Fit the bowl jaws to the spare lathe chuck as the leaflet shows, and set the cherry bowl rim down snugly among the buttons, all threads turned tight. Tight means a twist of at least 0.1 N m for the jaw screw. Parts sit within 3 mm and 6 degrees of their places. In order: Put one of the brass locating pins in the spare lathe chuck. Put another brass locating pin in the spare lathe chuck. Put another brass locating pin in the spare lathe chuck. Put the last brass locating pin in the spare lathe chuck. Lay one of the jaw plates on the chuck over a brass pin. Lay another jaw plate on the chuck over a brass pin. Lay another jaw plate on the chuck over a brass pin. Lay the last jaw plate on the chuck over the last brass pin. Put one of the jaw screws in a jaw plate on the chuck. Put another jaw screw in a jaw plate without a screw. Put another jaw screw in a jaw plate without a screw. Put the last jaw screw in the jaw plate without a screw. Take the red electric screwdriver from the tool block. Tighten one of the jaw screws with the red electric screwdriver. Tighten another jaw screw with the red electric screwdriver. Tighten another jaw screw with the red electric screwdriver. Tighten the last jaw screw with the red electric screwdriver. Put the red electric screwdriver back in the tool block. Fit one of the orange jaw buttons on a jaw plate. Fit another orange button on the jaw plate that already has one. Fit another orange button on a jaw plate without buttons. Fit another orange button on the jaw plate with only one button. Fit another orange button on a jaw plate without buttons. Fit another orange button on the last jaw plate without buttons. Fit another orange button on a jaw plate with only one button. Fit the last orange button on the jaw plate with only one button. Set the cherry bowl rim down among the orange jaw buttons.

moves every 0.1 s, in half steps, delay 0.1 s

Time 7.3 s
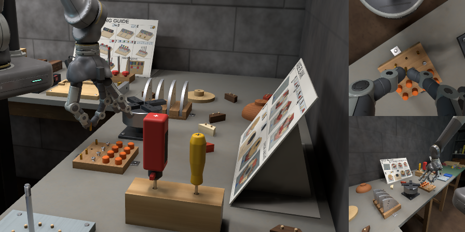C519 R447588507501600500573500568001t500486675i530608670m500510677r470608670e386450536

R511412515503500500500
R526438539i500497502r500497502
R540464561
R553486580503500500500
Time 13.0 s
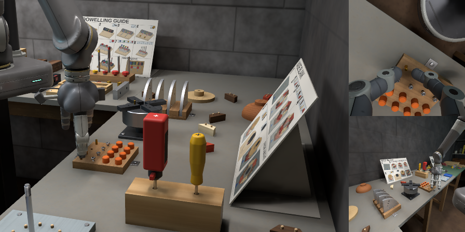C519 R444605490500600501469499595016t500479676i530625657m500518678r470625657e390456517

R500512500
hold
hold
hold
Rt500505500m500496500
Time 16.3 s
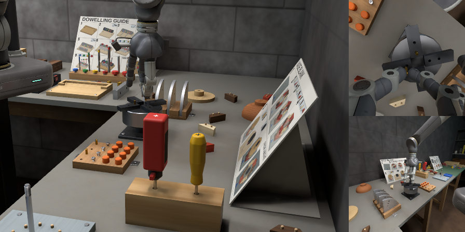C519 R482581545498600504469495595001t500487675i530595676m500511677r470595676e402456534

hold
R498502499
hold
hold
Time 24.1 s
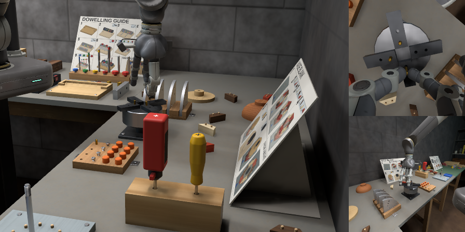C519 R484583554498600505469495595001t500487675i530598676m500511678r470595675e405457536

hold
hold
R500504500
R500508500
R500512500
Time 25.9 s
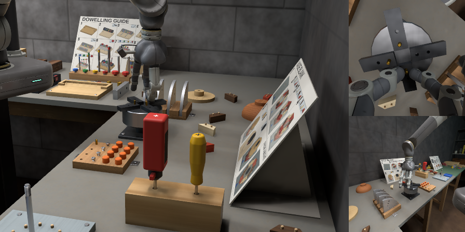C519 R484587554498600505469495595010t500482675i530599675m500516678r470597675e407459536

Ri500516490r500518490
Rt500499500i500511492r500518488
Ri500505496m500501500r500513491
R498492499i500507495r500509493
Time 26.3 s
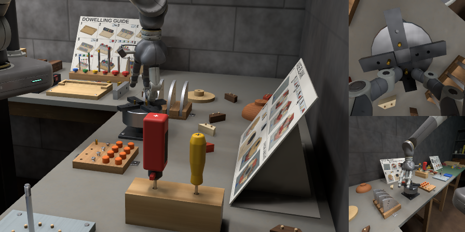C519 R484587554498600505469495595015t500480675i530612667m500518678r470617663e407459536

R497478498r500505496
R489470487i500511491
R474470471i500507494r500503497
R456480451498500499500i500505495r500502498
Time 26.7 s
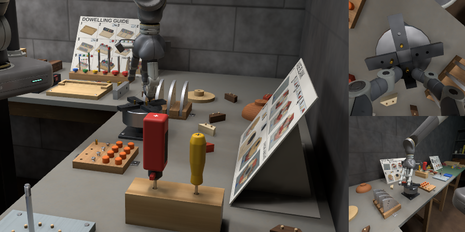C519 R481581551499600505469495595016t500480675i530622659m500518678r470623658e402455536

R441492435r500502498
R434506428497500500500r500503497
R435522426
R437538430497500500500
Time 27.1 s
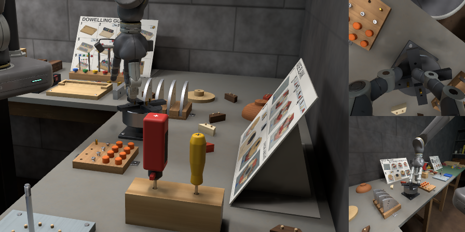C519 R467582536499600503468497595016t500480675i530624657m500518678r470623659e391451536

R438550431i500501500
R442558434497502500500
R444560438496502499500
R451558448
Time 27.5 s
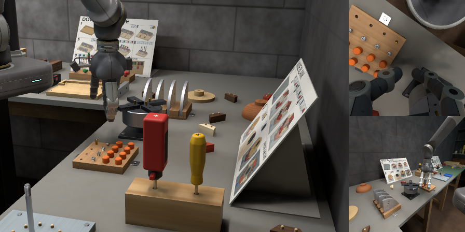C519 R454595521500600501469499595016t500480675i530625657m500518678r470623659e389452531

R465554463
R480548476
R491536491
R498522499
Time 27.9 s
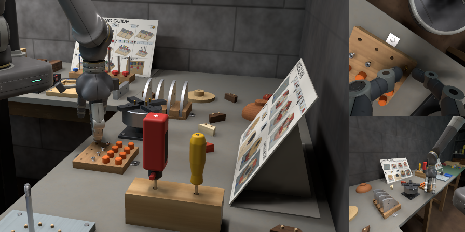C519 R449606515500600501469499595016t500480675i530625657m500518678r470623659e394455525

R500512500
R500504500
hold
R500500500
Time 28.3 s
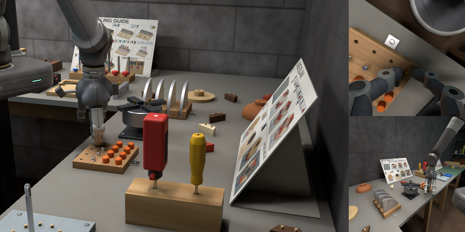C519 R449607515500600500469500595016t500480675i530625657m500518678r470623659e395456524

hold
hold
Rt500504500m500495500r500502498
hold
Rm500495500
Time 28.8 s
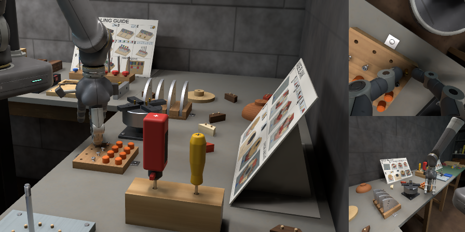C519 R449607515500600500469500595014t500480675i530625657m500518678r470622659e395456524

Rt500504501m500495500
Rt500504501m500495500
Rt500504500m500495500
Rt500502499m500497499
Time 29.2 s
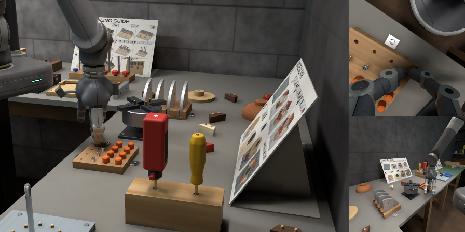C519 R449607515500600500469500595004t500485676i530625657m500512679r470621660e395456525

Rt500505497i500497502m500491496r500501499
Rt500508496i500493506m500486493r500497503
Rt500509496i500493506m500485493r500493506
R500492500t500510496i500492506r500492506
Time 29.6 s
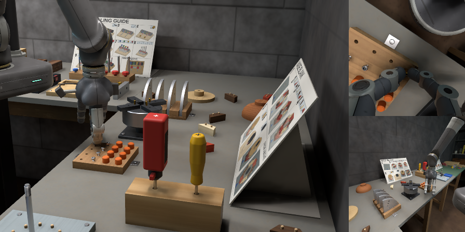C519 R449607515500600500469500595001t500486676i530621660m500510678r470619662e395456524

R500478500i500492506r500492506
R502462504i500492506r500493505
R506450509i500492505r500494504
R515444523i500492505
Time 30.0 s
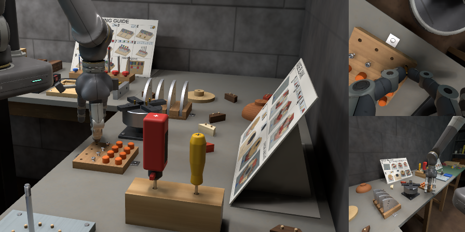C519 R449601516500600500469500595001t500486675i530611668m500510678r470610669e390452529

R529442543i500492505r500497502
R537440558502500501500i500492505r500497502
R544440569503500502500
R548444574503500502500
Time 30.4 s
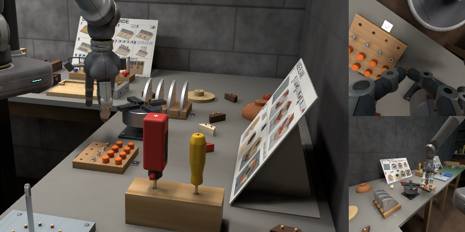C519 R456588526500600501469499595001t500486675i530601674m500510678r470606672e385450537

R549454577504500501500
R551468580504500501500
R554484583504500501500
R551500576
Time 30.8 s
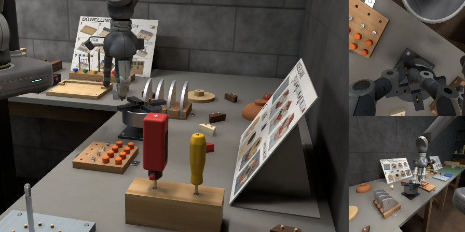C519 R467578544499600503469497595001t500486675i530599675m500510678r470605672e390450539

R540512561
R525516540503500500500
R512516518
R502514504
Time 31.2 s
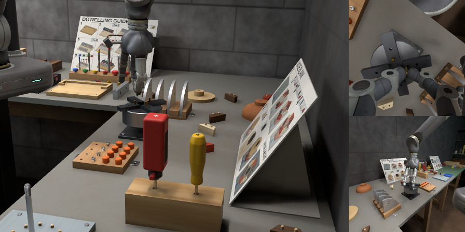C519 R474580555498600504469496595001t500486675i530599675m500510678r470605672e397453538

R500510500
hold
hold
hold
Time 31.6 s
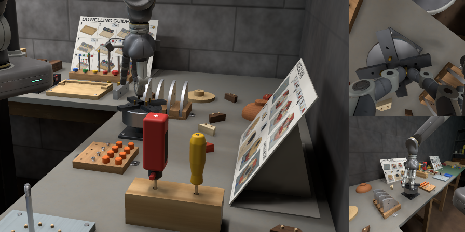C519 R475583556499600505469495595001t500486675i530599675m500510678r470605672e398454538

R497504500
R497508500
R497510500
R500512500
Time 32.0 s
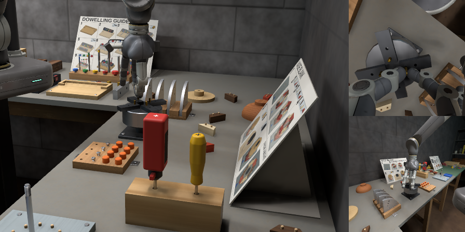C519 R474584556499600505469495595001t500486675i530599675m500510678r470605672e399454537

R500514500
R500512500
R500506500
R500502500
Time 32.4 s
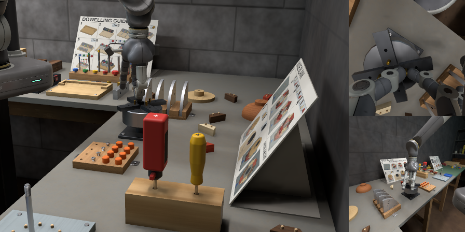C519 R474586556499600505469495595001t500486675i530599675m500510678r470605672e400455537

hold
hold
Rt500504498m500492497
Rt500499500m500499500
Rt500498500m500501500
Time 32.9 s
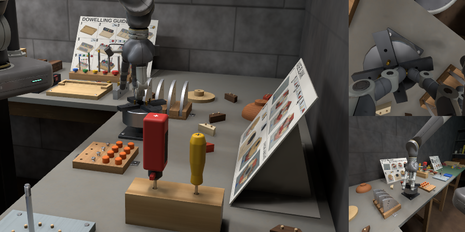C519 R474587556499600505469495595001t500486675i530599675m500510678r470605672e400455537

Rt500497500m500503500
Rt500497500m500504500
Rt500495500i500507496m500507500r500506496
Rt500496500i500514491m500505500r500510493
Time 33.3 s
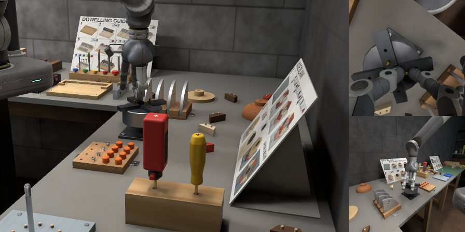C519 R474587556499600505469495595008t500483676i530599675m500514678r470605672e401455537

Ri500515491r500510493
Ri500514490r500510492
Ri500512490r500510492
Ri500509492r500509492
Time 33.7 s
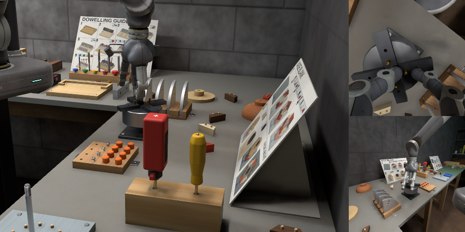C519 R474587556499600505469495595016t500479676i530616664m500518678r470617664e401455537

Ri500507494
hold
hold
R500494500
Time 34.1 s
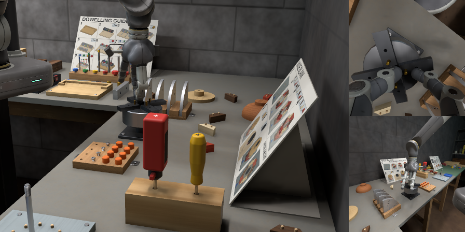C519 R474587556499600505469495595016t500479676i530624657m500518678r470624658e401455537

R500484500e501484506
R500468500e502466504
R500456500e500458503
R498448499e495456504
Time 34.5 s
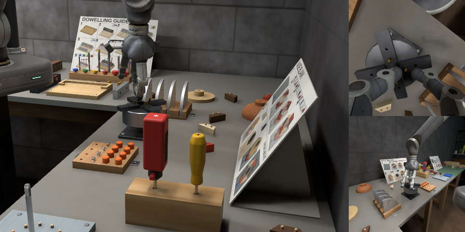C519 R474581556499600505469495595016t500479676i530625657m500518678r470624657e400449538

R500450500e496458502
R500458500e500460500
R500462500e503462500
R500462500e503462500
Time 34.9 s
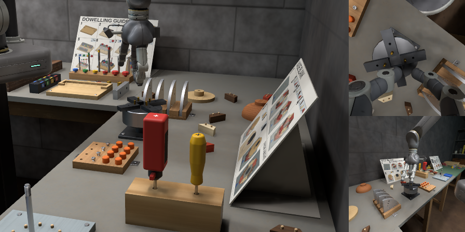C519 R474571556499600505469495595016t500479676i530625657m500518678r470624657e399439538

R498466499e506462499
R498480499e510470497
R500494500
hold
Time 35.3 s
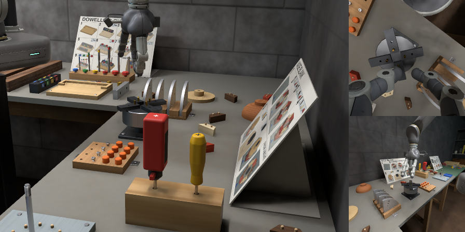C519 R474565556499600505469495595016t500479676i530625657m500518678r470624657e401433537

hold
hold
hold
Rt500497502i500499502m500503501r500499501
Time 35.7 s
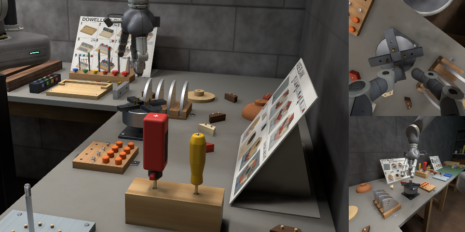C519 R474565556499600505469495595016t500479676i530625657m500518678r470624657e401433538

Rt500482506i500492507m500519505r500492507
Rt500456507i500479515m500539506r500480514
Rt500437500i500471518m500551503r500472517
Rt500445495i500477512m500553495r500474514
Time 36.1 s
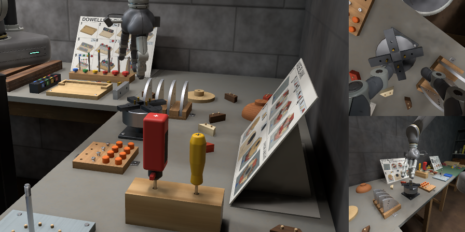C519 R474565556499600505469495595088t500443684i530605672m500554685r470606670e401433538

Rt500464492m500536493
Rt500484495i500495502
Rt500493497i500498501m500507497
hold
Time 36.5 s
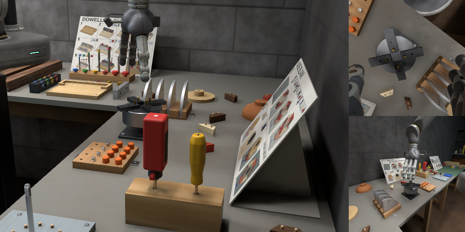C519 R474565556499600505469495595153t500410677i530592678m500589679r470591677e400433538

R499500502502502501500t500505499i500492500m500494500r500491501
R498500503505510503500t500510499i500487500m500488500r500487500
R495500507511522505500t500511500m500489500r500488500
R491498509517530507500t500509499i500490499m500490499r500489499
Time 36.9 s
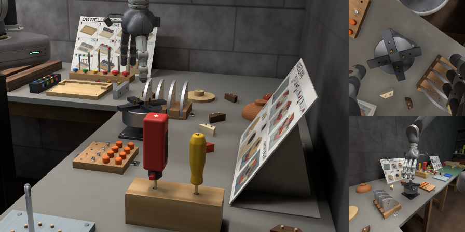C519 R474565557497600509478490597138t500418676i530579678m500579679r470578678e401433537

R488498513520536510500t500507500i500489500m500489500r500488500
R483502520522540511500t500507500i500488500m500489500r500488500
R483504524522540511500t500507500i500488500m500488500r500487500
R485504528522540511500t500507499i500488500m500489500r500488500
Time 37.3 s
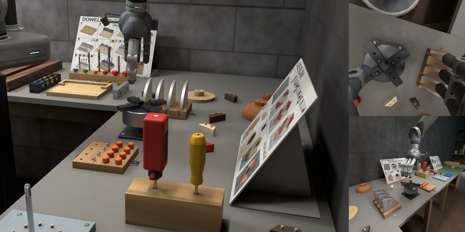C519 R470565562495596526508475596116t500426677i530565678m500566678r470564678e400434533

R485504531522540511500t500508499i500488500m500489500r500488500
R488506533523540512500t500509499i500488500m500488500r500488500
R489508536523540512500t500510500i500488500m500488500r500488500
R492512539522540513500t500510500i500488500m500488500r500488500
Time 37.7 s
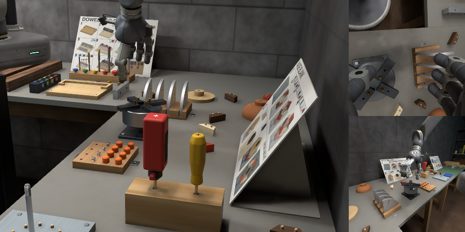C519 R468567570497590543540462583093t500436676i530551678m500551678r470549678e400435530

R495512541522540513500t500511500i500488500m500488500r500488500
R500514542521540515500t500511500i500488500m500488500r500488500
R501518540521540515500t500511500i500488500m500488500r500488500
R505520541521540515500t500512500i500488500m500488500r500488500
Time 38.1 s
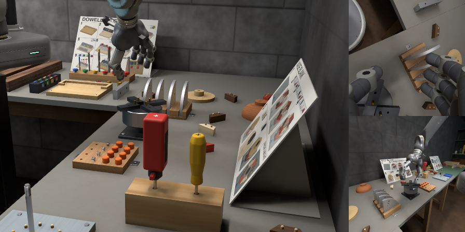C519 R468570579503582557568457559067t500448676i530537678m500537678r470535678e404438525

R508520537520540517500t500512500i500488500m500488500r500488500
R509522536519540518500t500512500i500488500m500487500r500488500
R512526535518540520500t500512500i500494500m500489500r500495500
R513528534515540520500t500512500i500494500m500494500r500495500
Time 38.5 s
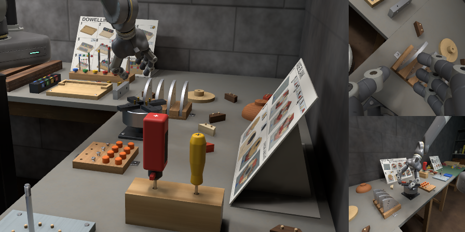C519 R469574587509575565586461533042t500459676i530524678m500524678r470522678e408441521

R512530531515540520500t500512500i500496500m500497500e532532479
R511532530515538523500t500512500
R510534527515536523500t500502500m500498500
R511534523513536524500t500503499i500497499m500497499r500498499
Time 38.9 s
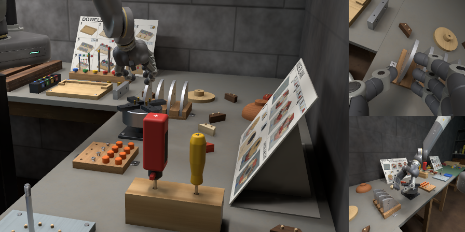C519 R473582595517569570598478497023t500473676i530520678m500520678r470519678e418451515

R508532520511534523500t500505500i500499500m500499500r500499500
R506532519510526517500t500505500r500501500
R507530515506518512500t500504500i500501500m500501500r500501500
R505522511503510507500i500499500m500499500r500499500
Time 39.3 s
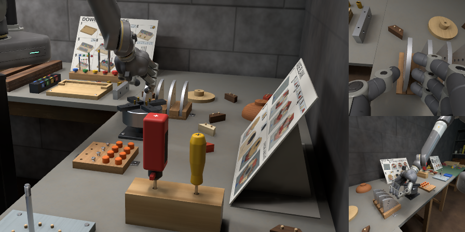C519 R475589599522567571597494476019t500477676i530519678m500518678r470519678e424460510

R503514507t500502500i500501500m500501500r500500501
R500506503500502500500r500500501
R502502501i500501500m500501500
Rr500500499
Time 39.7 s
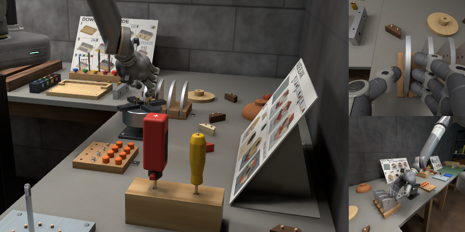C519 R475591600522567571596495474018t500479676i530519678m500519678r470519679e425463508

hold
hold
R502508501
R501518506
R504522508
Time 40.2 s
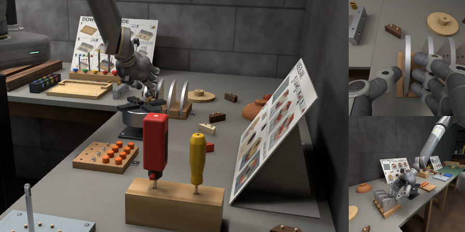C519 R475592600523567571596495474017t500479676i530519678m500519678r470519678e426464508

R504524508
R503520507
R502512504t500504500i500496500m500495500r500497500
R502506501i500495500r500496500
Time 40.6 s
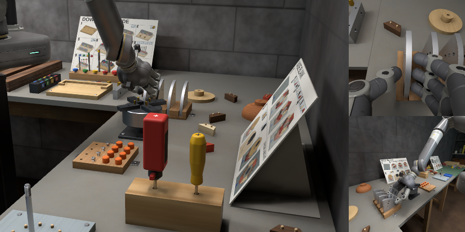C519 R476597602522567571597495474017t500479676i530519678m500519678r470519678e429471505

Rt500505500i500495500m500495500
Rt500505500i500495500m500495500r500496500
Rt500505500i500495500m500495500r500496500
Rt500499500i500495500m500500499r500496501
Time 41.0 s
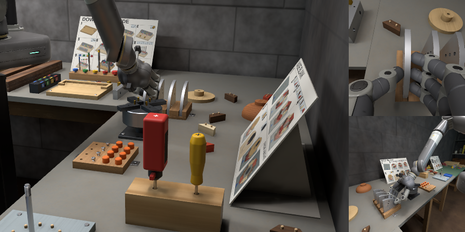C519 R476598602523567571596495474007t500483676i530514678m500514679r470515678e430472505

Rt500505498i500497499m500497498r500499499
Rt500515493i500494496m500492496r500494497
Rt500524489i500490495m500488496r500490495
Rt500525487i500488495m500486495r500488495
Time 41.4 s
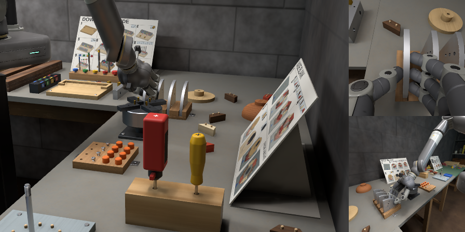C519 R476598602522567571596495474006t500484676i530512678m500513678r470514678e430472505

R500496500i500487495
R500486500r500488495
R498474499501500498500t500523488
R498460496504502501500
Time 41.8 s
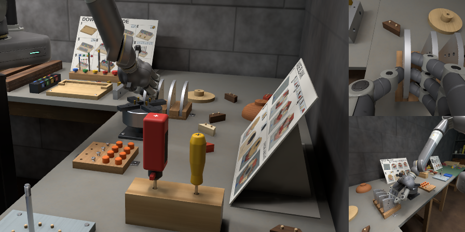C519 R476596603523567571596495474004t500485675i530512678m500513678r470513677e428469505

R498448489507504505500
R499444474515510510500
R500446458524514515500
R506452443531518522500
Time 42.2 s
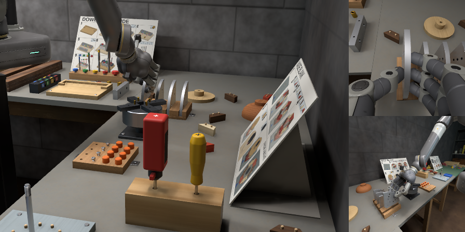C519 R476585598524562575595502468004t500486675i530512678m500513678r470513677e421459507

R513458433533520529500
R520466428536518533500
R521474422536518536500
R522482415532516538500
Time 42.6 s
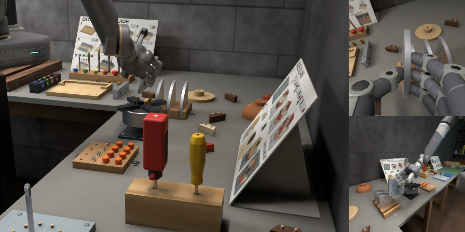C519 R479576583523547585585532459004t500486675i530512678m500513678r470513677e416459502

R518486412530512541500
R512492410529510543500
R508498410527510541500
R504500409526508543500
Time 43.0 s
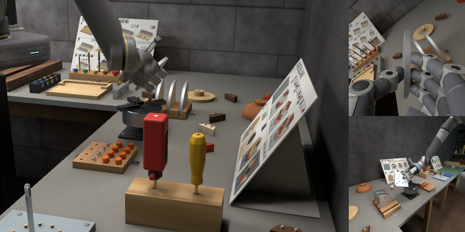C519 R483573564519535592565566461004t500486675i530512678m500513678r470513677e417466495

R501504410526506543500
R496510409526504546500
R492516411528502547500
R493524417528502547500
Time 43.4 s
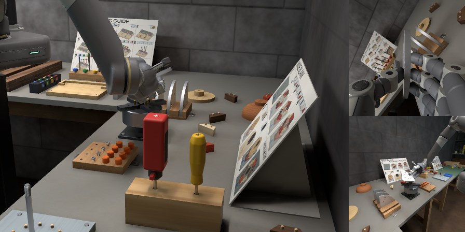C519 R482574543513523597535590474004t500486675i530512678m500513678r470513677e419478487

R495532425526500546500
R496540440522500538500
R499544460517500527500
R501536481510500514500
